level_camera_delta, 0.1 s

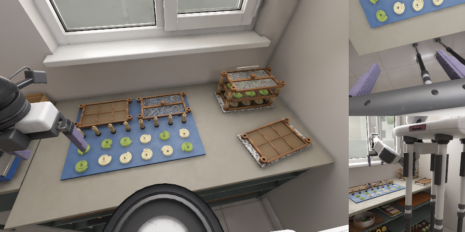R -266 311 162, 0 100 0, 99 0 17, 110. Base. Head -10 50. Camera 1401, 0 77 64, 100 0 0

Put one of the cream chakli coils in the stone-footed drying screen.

B500500500 E499500
